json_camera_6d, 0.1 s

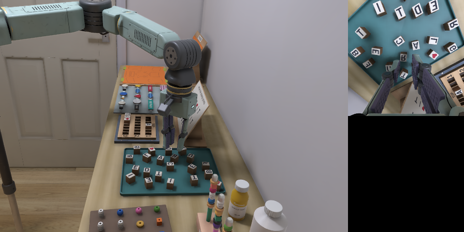R 2 72 823, -7 89 45, -87 -28 41, 24. Base. Camera 493, 6 -89 -44
{"arm": {"position": [0.002, 0.072, 0.823], "rotation": [-0.493, 0.359, -0.793, -0.867, -0.278, 0.413], "gripper": 0.024}, "base": [0.000, 0.000, 0.000]}

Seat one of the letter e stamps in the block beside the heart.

{"arm": {"position": [0.029, 0.096, 0.792], "rotation": [-0.574, 0.334, -0.748, -0.817, -0.300, 0.492], "gripper": 0.024}, "base": [0.000, 0.000, 0.000]}
